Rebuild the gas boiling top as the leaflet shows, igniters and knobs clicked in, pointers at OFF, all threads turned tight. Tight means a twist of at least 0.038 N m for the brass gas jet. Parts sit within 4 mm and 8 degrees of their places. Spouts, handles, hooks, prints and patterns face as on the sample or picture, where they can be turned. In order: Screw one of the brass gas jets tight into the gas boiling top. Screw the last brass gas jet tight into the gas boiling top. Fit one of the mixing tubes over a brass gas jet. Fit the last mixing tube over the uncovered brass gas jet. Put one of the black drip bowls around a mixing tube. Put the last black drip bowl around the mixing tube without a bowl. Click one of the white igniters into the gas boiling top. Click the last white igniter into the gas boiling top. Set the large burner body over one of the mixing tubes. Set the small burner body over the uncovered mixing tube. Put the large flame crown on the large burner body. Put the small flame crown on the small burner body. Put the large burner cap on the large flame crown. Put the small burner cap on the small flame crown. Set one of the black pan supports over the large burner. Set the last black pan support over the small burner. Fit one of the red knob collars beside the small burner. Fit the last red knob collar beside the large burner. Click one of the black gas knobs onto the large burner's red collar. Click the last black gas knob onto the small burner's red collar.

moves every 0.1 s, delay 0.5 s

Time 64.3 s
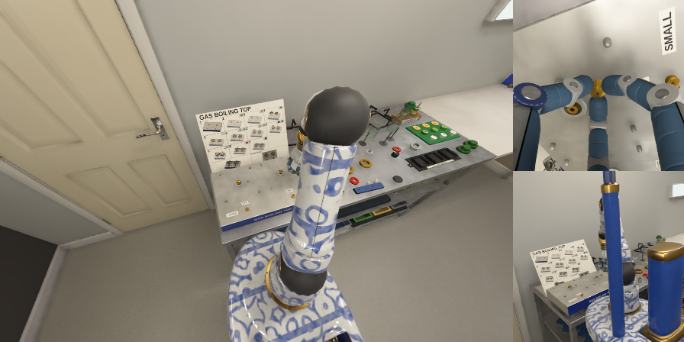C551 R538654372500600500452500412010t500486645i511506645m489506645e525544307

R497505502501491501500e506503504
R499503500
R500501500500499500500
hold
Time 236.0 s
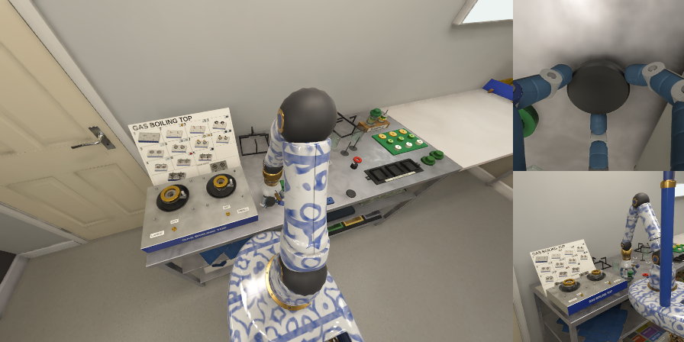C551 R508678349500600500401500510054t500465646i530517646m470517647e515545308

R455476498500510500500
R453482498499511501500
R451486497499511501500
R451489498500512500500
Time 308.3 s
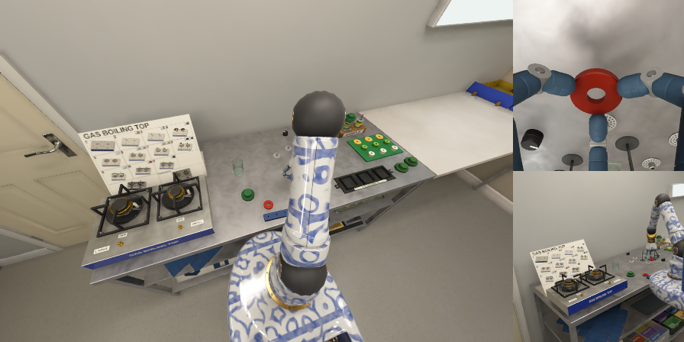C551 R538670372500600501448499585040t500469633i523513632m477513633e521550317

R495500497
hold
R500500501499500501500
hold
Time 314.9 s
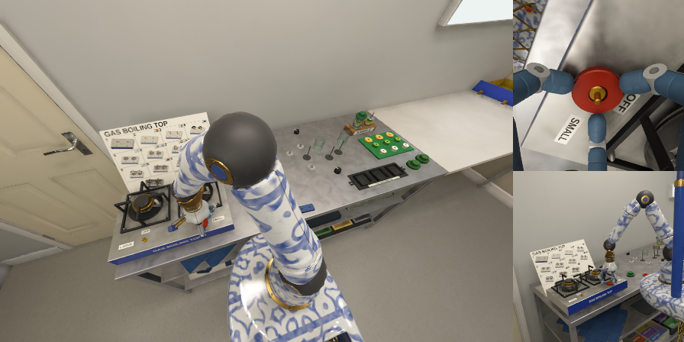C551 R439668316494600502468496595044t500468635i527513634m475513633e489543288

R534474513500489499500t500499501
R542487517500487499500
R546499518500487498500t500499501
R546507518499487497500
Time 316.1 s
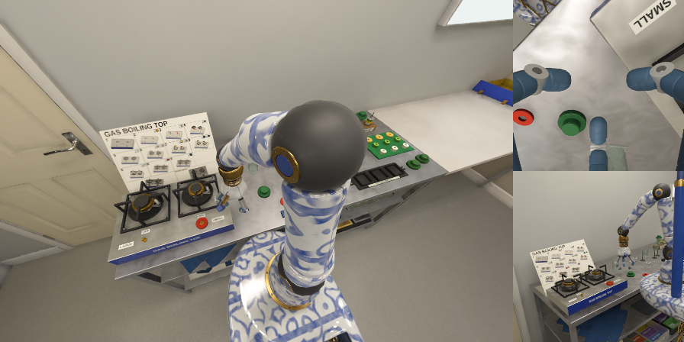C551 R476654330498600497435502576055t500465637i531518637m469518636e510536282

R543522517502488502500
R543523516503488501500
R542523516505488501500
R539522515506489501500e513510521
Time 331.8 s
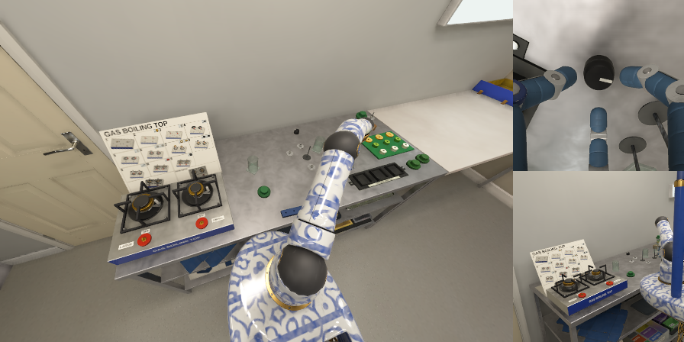C551 R606675398500600501466499594046t500469646i526515647m474515647e556589339

R500499500
hold
R500501500
R500507499
R500513498499499500500
R500516499e498510505
R500514500
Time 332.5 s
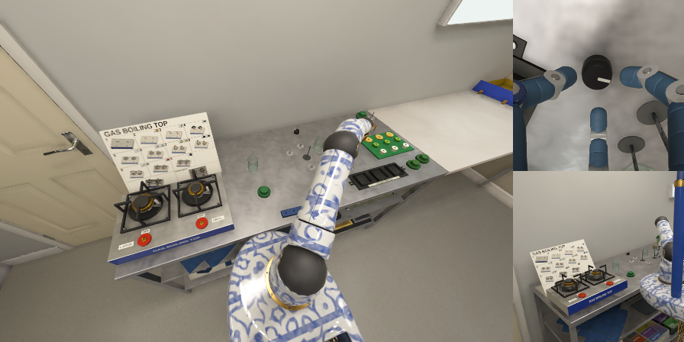C551 R606675398500600501466499594046t500469646i526515647m474515647e555589339

R500508500
hold
hold
hold
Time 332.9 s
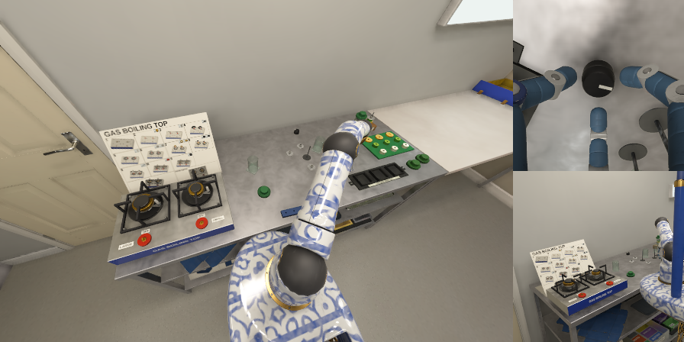C551 R606679398500600500465500594046t500469646i526515647m474515647e556590339

Rt500505500i496497500m504497500
hold
Rt500505500i495497500m504497500
Rt500505500i495497500m505498500
Rt500505500i495497500m505498500
Rt500505500i495497500m505498500
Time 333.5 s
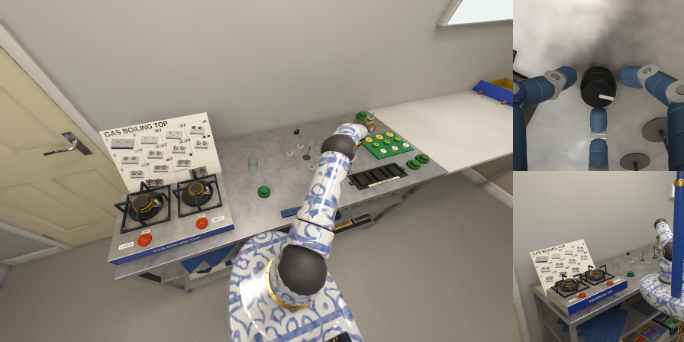C551 R606682398500600500465500594046t500469646i526515647m474515647e555593340

Rt500501500i498499499m502499499
Rt500504498i494497497m506496497
Rt500507497i490494495m510494495
Rt500509496i488493494m511493494
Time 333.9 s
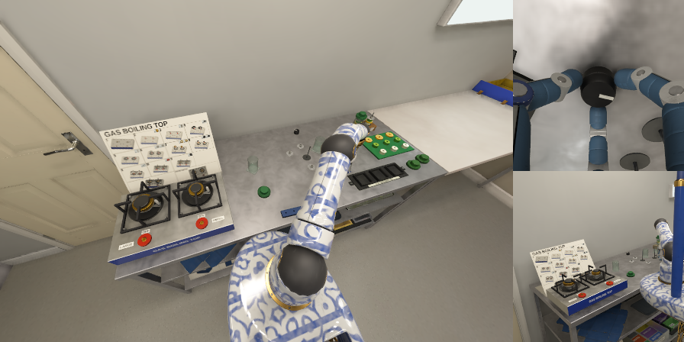C551 R606682398500600500465500594033t500475646i521512647m478512647e555593340

R500495499m511494495
R499487499
R491480496
R477475490500501500500
R465473484500502500500
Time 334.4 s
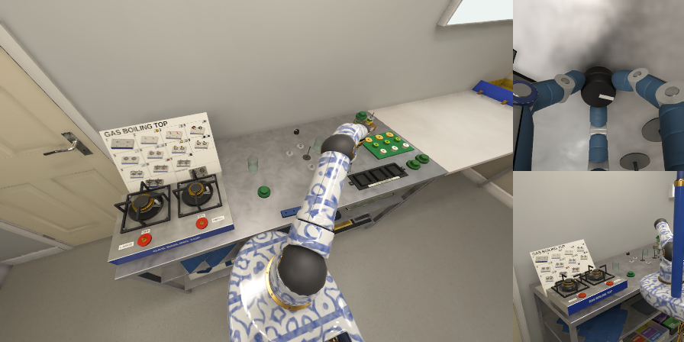C551 R606682398500600500465500594029t500478646i519511647m481511646e555593340

R458477480500502500500
R454482479499502500500
R452484478499502500500
R451486478
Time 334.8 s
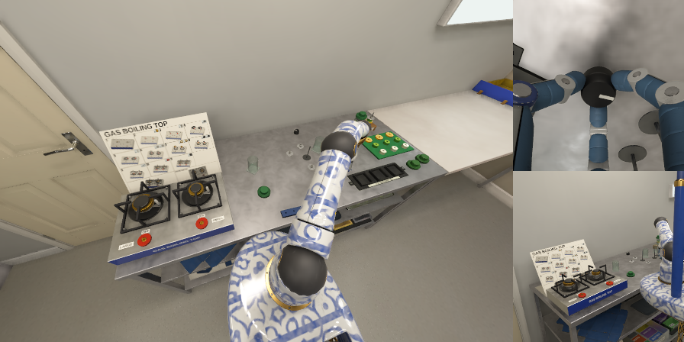C551 R605678398500600500465500594028t500478646i519511646m481511646e553588339

R451488477499502501500
R451489477
R452490477499502501500
R451490478499502500500e473480475
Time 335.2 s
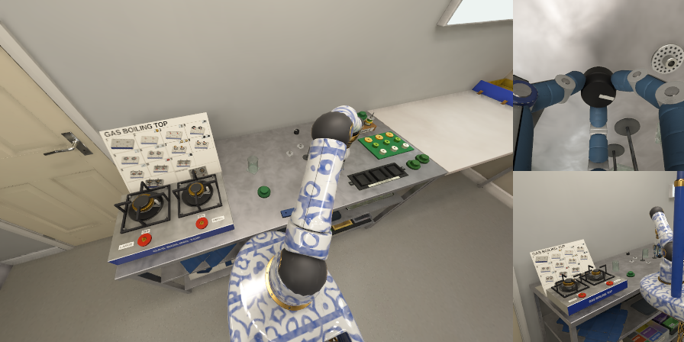C551 R589668390500600501468499595028t500478646i519511646m481511646e539569333

R451491478499502500500e474482474
R451491478499502501500
R452491478499502501500
R451492477499502500500
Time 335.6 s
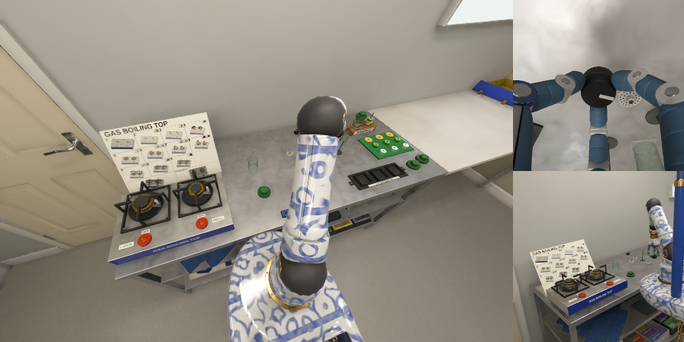C551 R565662379500600501470499596028t500478646i519511646m481511646e526555323

R450492477499502500500
R451491478499502501500
R452491478499502501500
R451492478
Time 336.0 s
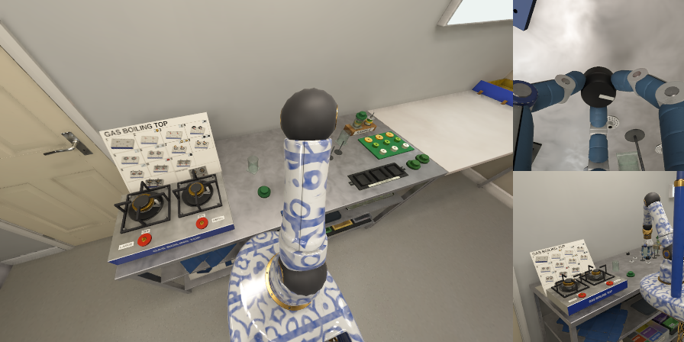C551 R544658370500600501473499596028t500478646i519511646m481511646e516546311

R451492478499502500500
R452491478
R452491478500502501500
R452491478500502501500
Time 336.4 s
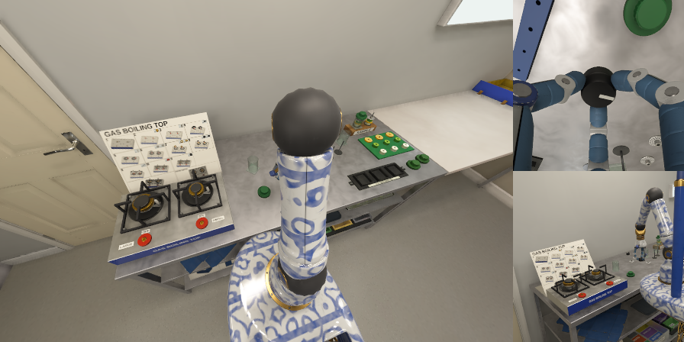C551 R522654360500600501476499597028t500478646i519511646m481511646e511540297

R452492478499502501500
R451492478499502501500
R451492478
R451491478500502501500
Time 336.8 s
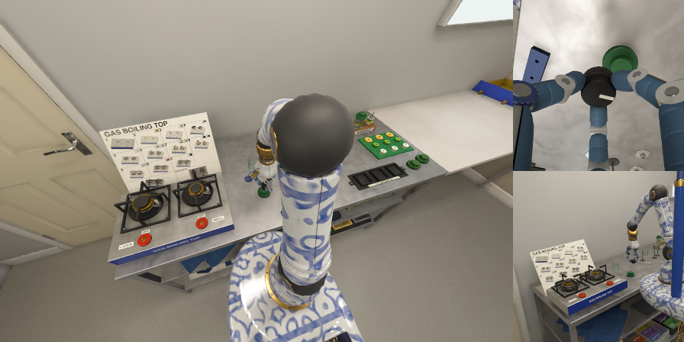C551 R500650350501600500479500598028t500478646i519511646m481511646e510537287

R452491478
R452492479500502501500
R451492478
R451492478499502501500
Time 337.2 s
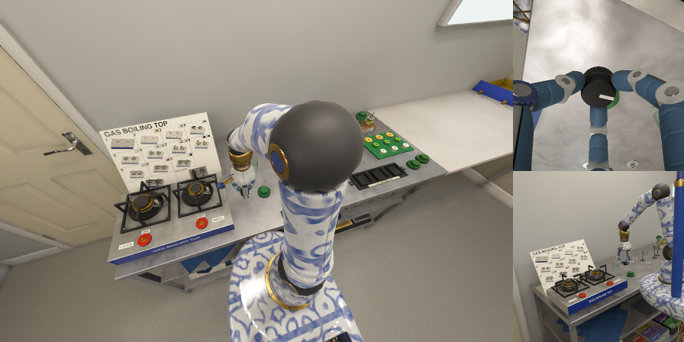C551 R479647339500600500482500598028t500478646i519511646m481511646e509536281

R452492478499502501500
R452493478500502501500e476507497
R452494478500502500500
R452496478
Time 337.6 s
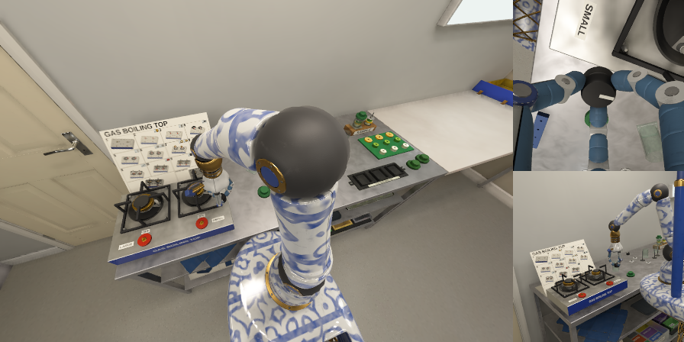C551 R457643330500600500485500599028t500478646i519511646m481511646e504536280

R451498478500502501500
R451500478
R452503478500502501500
R453509478
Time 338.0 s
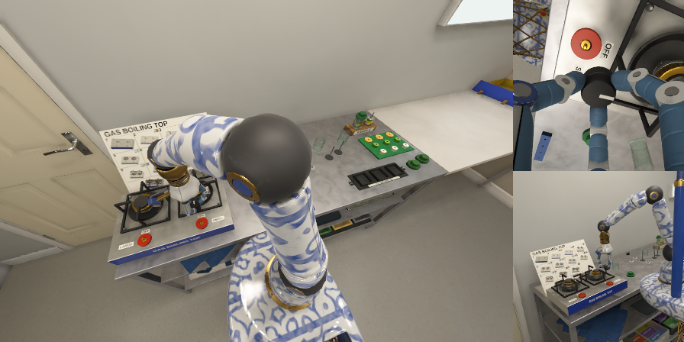C551 R438640321500600500487500599028t500478646i519511646m481511646e495539279

R454516479500501501500
R460524482500502501500
R470533487
R482533492
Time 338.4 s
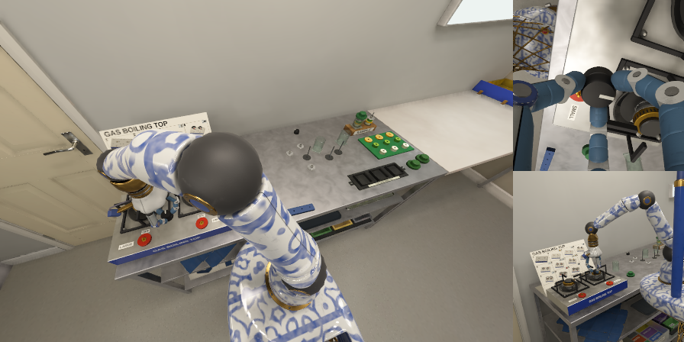C551 R414638310501600500490500600028t500478646i519511646m481511646e482544279

R492525497
R498514500
R501505501
R501501501
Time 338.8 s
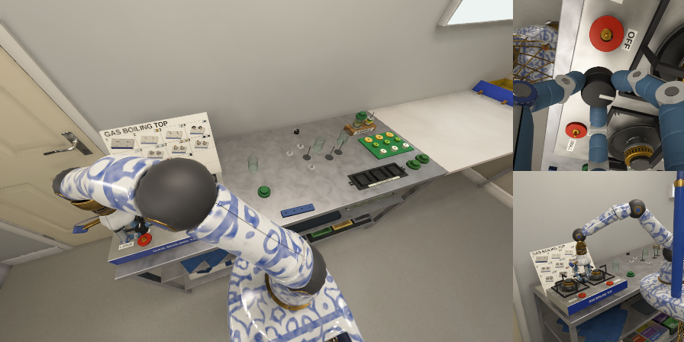C551 R394645300501600500493501600028t500478646i519511646m481511646e466554278

hold
hold
R499503503499501501500t500516493i480488489m519489490
R499507504t500525486i469482478m530483480
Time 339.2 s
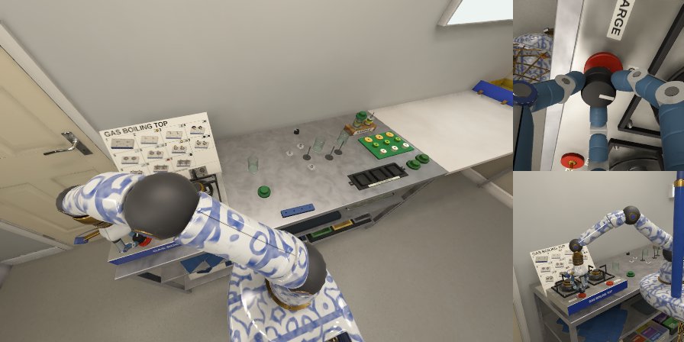C551 R389656298500600499494501600028t500478646i519511646m481511646e460560278

R499508503t500530482i464479472m535480474
R500507501m534480473
R500504500i464479472
Rt500528483
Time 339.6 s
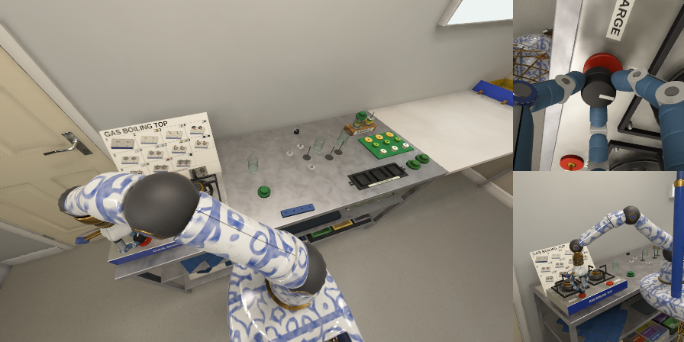C551 R389657298500600499494501600028t500478646i519511646m481511646e460560278

hold
hold
R500505500
R500510500
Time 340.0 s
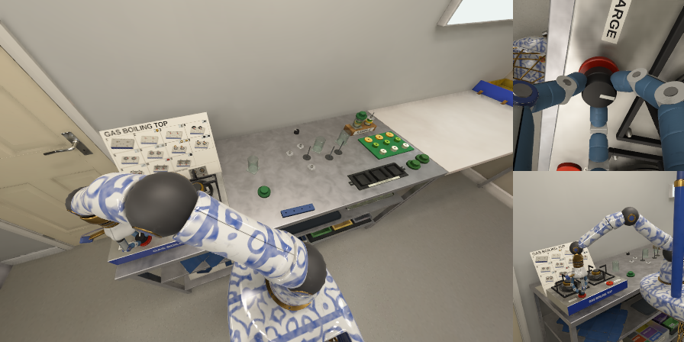C551 R388660299499600499495501600025t500480645i518510646m482511646e459562279

R500511501
R500515501
R500515501
hold
hold
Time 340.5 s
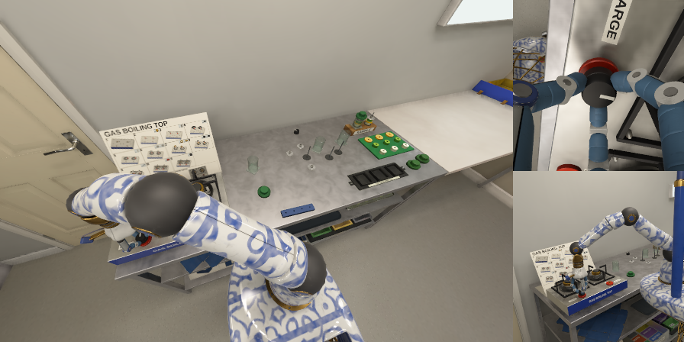C551 R388660299499600499494501600025t500480645i518510646m482510646e458562279

R500509500
R500505500
R500501500
R500498500
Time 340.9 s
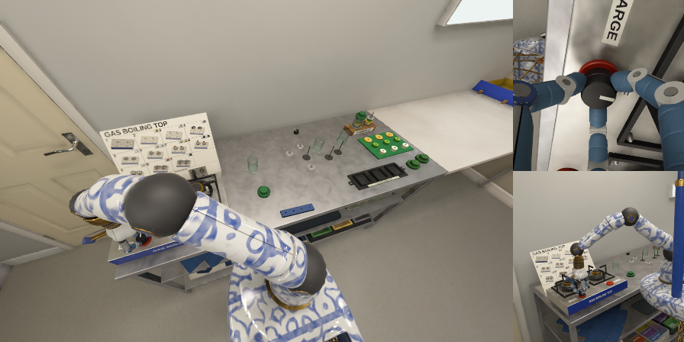C551 R388662299498600499494501600025t500479645i518510646m482510645e457562280

hold
R500498500
hold
hold
R500499500t500515493i480489489m519489489
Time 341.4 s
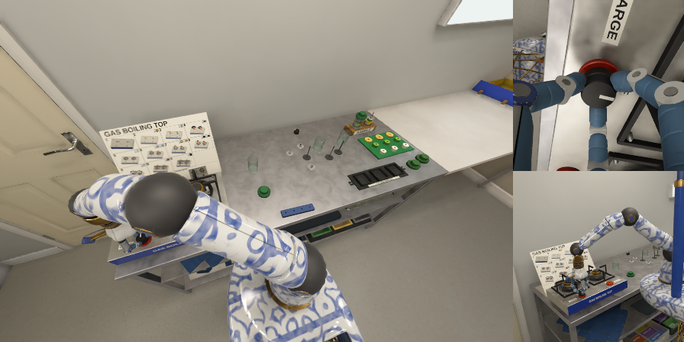C551 R388661299499600499494501600025t500479645i518510646m482510645e459562279

Rt500499500i499500500m501500500
Ri501500500m499500500
R500500500t500499500i501500500m499500500
Rt500499499i501501499m499500499
R500499500t500498499i502501499m499501499
R500494500t500493500i507504500m495504500
R500489500i506504501m495504501
R501487500t500496502
R501488500t500499501
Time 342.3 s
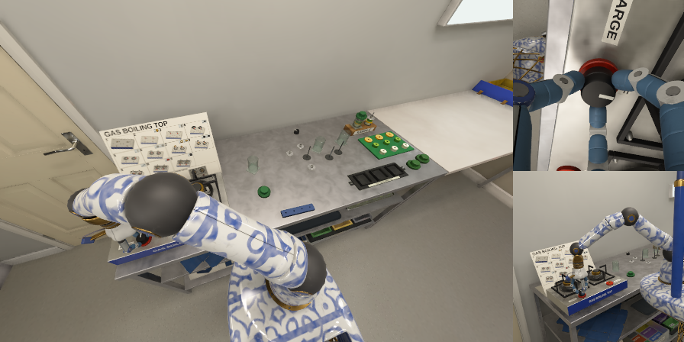C551 R388661299499600499494501600031t500477646i520511646m479511646e459562279

hold
R500498500
hold
Rt500499500
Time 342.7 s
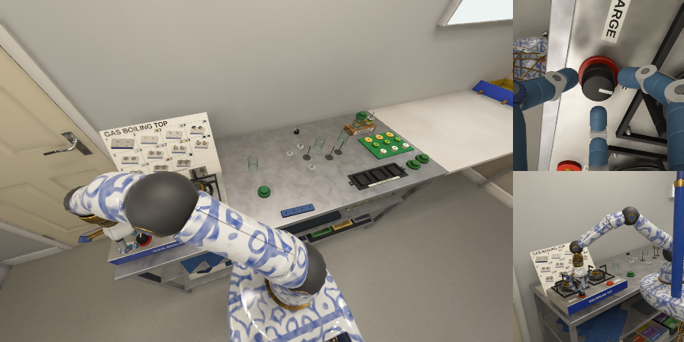C551 R388658299499600499494501600043t500470645i526515646m475514646e459561279

R500499501t500502500i497498500m502499500
R502493504t500504500i496497500m504498500
R506486508t500504500i495497500
R514480518502500500500t500504500i495497500m504498500
R521478529503500500500t500504500i495498500m504498500
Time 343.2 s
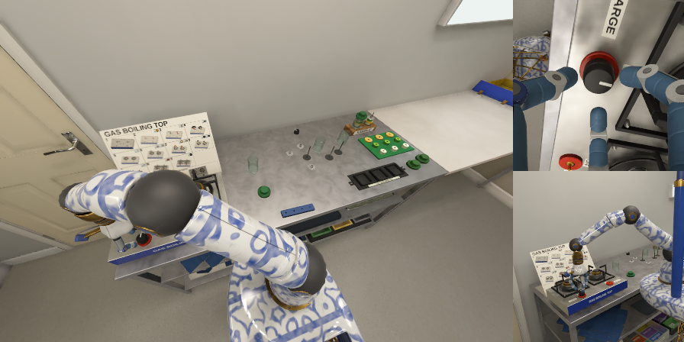C551 R388656299499600499494501600044t500470646i526515647m474515646e460560279

R527480537504500500500t500504500i495497500m504498500
R529484540505500500500t500504500i495497500m504497500
R530487541505500500500t500504500i495497500m504497500
R531489542505500500500t500504500i495497500m504497500
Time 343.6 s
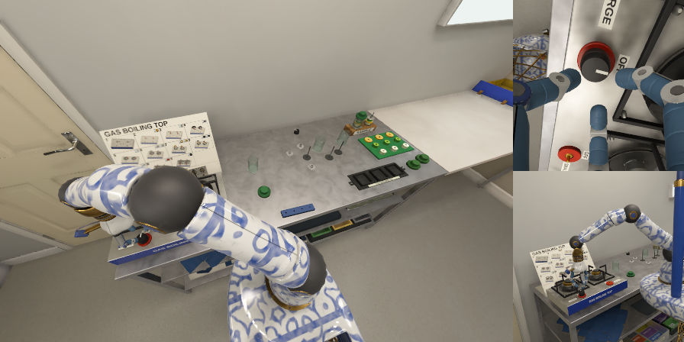C551 R390652301499600499494501600037t500473646i523513647m477513646e462559279

R531491543505500500500t500504500i495497500m504498500
R531493543505500500500t500504500i495497500m504498500
R531495543505500500500t500504500i495497499m504498500
R531496543505500500500t500504500i495497499m504498500
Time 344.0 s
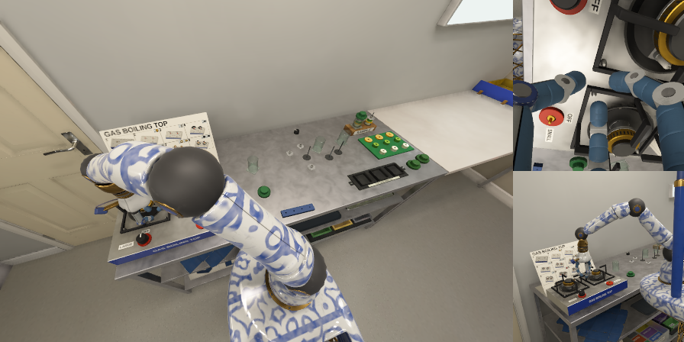C551 R400644316498600505494495600026t500478646i517510647m481511646e470552282

R531498543505500500500t500504500i495497500m504497500
R531500543505500500500t500504500i496498500m504497500
R531501543506500500500t500504500i496498500m505497500e505500508
R531503543506500500500t500504500m505498500
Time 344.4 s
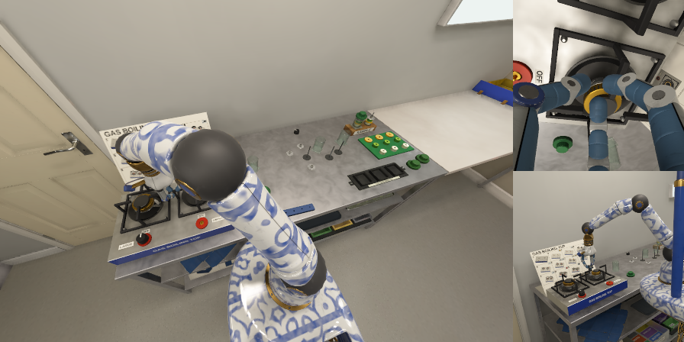C551 R414640335498599512494488599015t500483646i511507647m486508647e478548286

R531507542505500500500t500505500m505497499
R530512541505500500500t500505500
R526520536505500500500t500502499i496498498m504498498
R521524529504500500500t500504497i493496496m508496496
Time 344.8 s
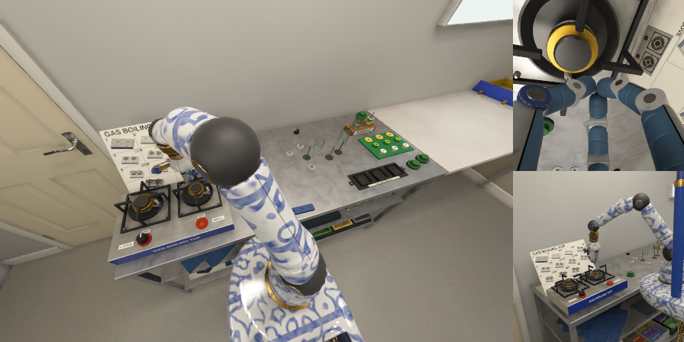C551 R430639357497598520494480598003t500489646i506503647m491505647e483546291

R513522517
R505518507
R501510501501500500500
hold
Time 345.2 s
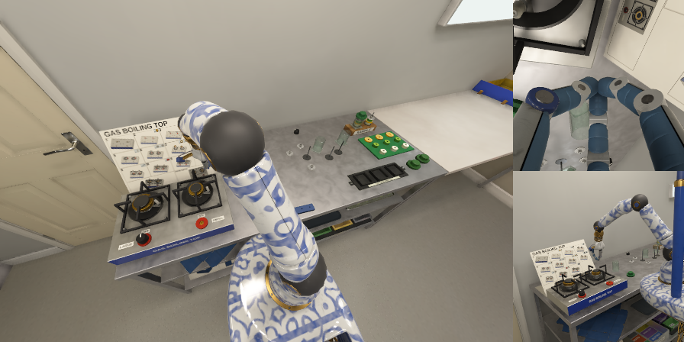C551 R443644376497596527494473596000t500492648i506504648m493504648e485547296

hold
hold
Ri494496496m507496496 B500499500
B500494500
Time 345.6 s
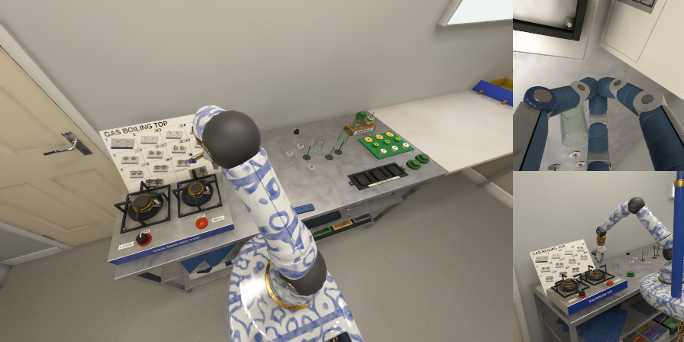C551 R448653383497595530494470595000t500492647i506503648m493503648e484551303

Rm506497496 B500484500
R502500501 B500473500
Rm506497497 B500463500
B501455500
Ri495497497 B501449500
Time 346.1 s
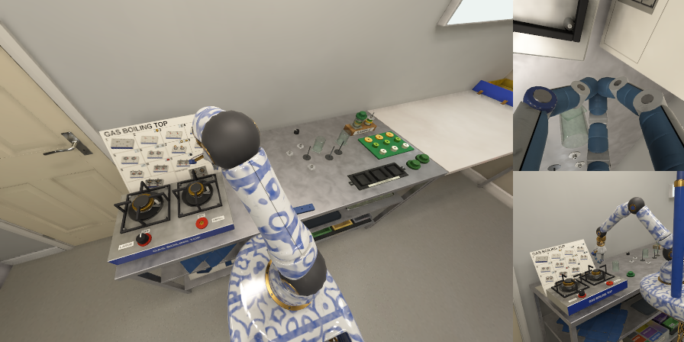C551 R448653382497595530494470595000t500492647i506503647m493503648e484551303

B500446500
B500445500
B500446500
B501449500
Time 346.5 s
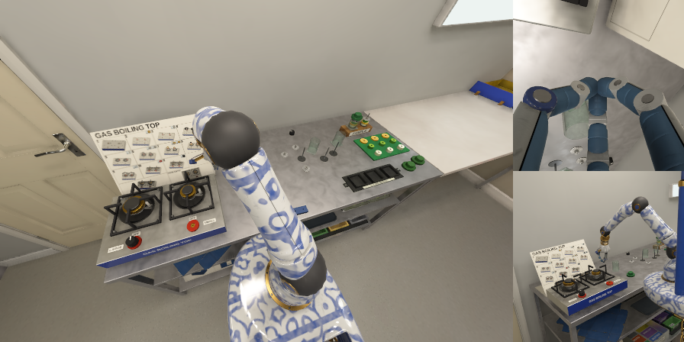C551 R448653383497595530494470595000t500491647i506503647m493503647e484551303

Rm505497497 B501456500
B500464501
B500473501
B500484500
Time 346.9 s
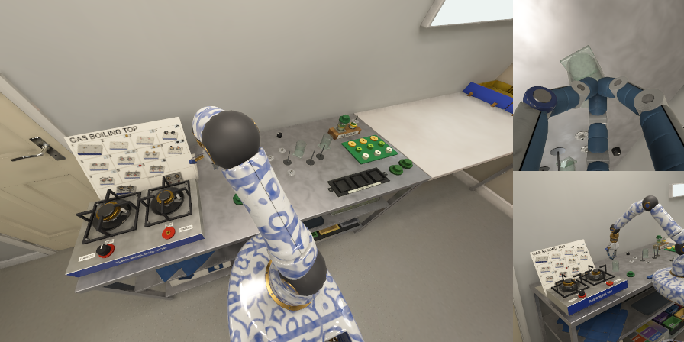C551 R448653383497595530494470595000t500491647i506503647m493503647e483551303

hold
hold
hold
Ri495497497
